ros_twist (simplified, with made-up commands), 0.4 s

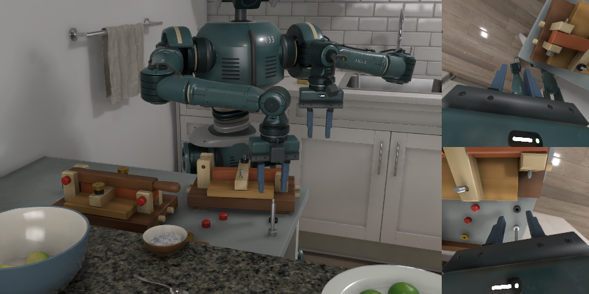R 531 -83 88, -2 0 -100, 15 99 0, 44. L 400 100 168, 1 0 -100, -37 -93 -1, 35. Base. Camera 1537 -494 543, -91 26 -31, 27 96 -1

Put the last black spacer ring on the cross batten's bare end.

right_twist: {linear: {x: 0.022, y: 0.000, z: -0.073}, angular: {x: 0.01, y: 0.00, z: -0.11}}
right_gripper: {position: 0.044}
left_twist: {linear: {x: 0.000, y: 0.000, z: 0.000}, angular: {x: 0.00, y: 0.00, z: 0.00}}
left_gripper: {position: 0.035}
cmd_vel: {linear: {x: 0.000, y: 0.000}, angular: {z: 0.000}}
